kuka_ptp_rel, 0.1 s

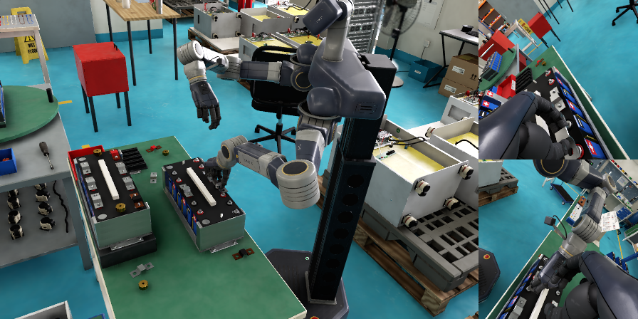R joints 6 90 -62 69 112 -96 -52, 416 71 344, -2 -2 -100, -54 84 0, 29, tips 16 25 124, 24 69 125, 6 69 125, -10 40 66, -22 39 60. L joints 71 89 -107 123 83 -40 -6, 368 154 154, 0 1 -100, -54 84 1, 15, tips 15 -32 124, 24 -61 125, 7 -61 125, -10 -42 56, -22 -42 51. Torso joints 611. Base. Camera 290 1222 962, 1 -83 -55, -100 -5 6

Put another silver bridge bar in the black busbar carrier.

R: GRIP(29.1)
L: PTP_REL {A1 -0.03, A2 -0.05, A3 -0.01, A4 -0.02, A5 -0.07, A6 -0.02, A7 0.03}
L: GRIP(0.5)
